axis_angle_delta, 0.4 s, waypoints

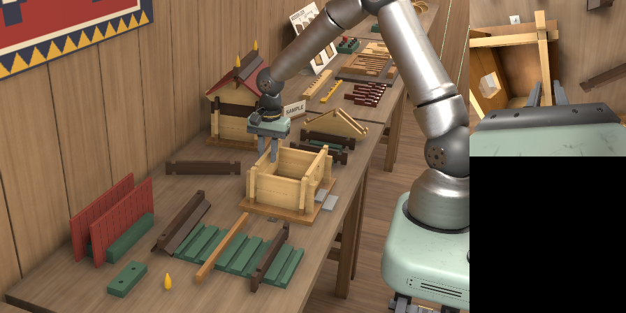R 510 -141 111, 0 0 -100, 100 -1 0, 24. Base. Camera 78 1155 787, 34 -83 -45, -92 -38 1

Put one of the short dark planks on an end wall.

position: -0.5 -2.0 5.3; rotation: 0.00 -0.01 -1.00 4.9
